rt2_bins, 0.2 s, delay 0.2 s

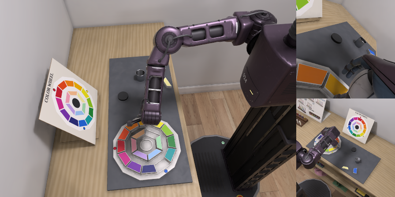R 471 -63 51, 0 0 -100, 6 -100 0, 43, tips 12 11 105, 20 67 106, 5 67 105, -9 35 49, -18 33 45. Base. Camera 485 441 893, -4 -59 -81, -100 8 -2

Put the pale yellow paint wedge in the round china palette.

0 111 98 128 127 128 193 124 128 128 128 128 128 128 128 128 128 128 127 129 128 128 128 128 128 128
